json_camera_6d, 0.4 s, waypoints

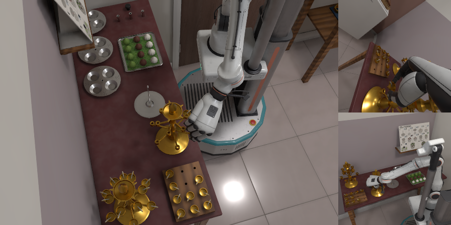R 99 78 1307, -43 39 81, -23 83 -51, 15, tips 21 40 176, 22 89 177, 9 64 90, -14 60 80, -31 59 73. Base. Camera 1358, 0 -47 -88
{"arm": {"position": [0.099, 0.078, 1.307], "rotation": [0.871, 0.411, 0.269, -0.231, 0.826, -0.513], "gripper": 0.015, "thumb": [0.021, 0.040, 0.176], "index": [0.022, 0.089, 0.177], "middle": [0.009, 0.064, 0.090], "ring": [-0.014, 0.060, 0.080], "little": [-0.031, 0.059, 0.073]}, "base": [0.000, 0.000, 0.000]}

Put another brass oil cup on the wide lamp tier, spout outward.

{"arm": {"position": [0.101, 0.069, 1.315], "rotation": [0.882, 0.388, 0.269, -0.214, 0.836, -0.504], "gripper": 0.001, "thumb": [0.022, 0.047, 0.175], "index": [0.023, 0.082, 0.176], "middle": [0.009, 0.064, 0.090], "ring": [-0.015, 0.061, 0.080], "little": [-0.030, 0.058, 0.074]}, "base": [0.000, 0.000, 0.000]}
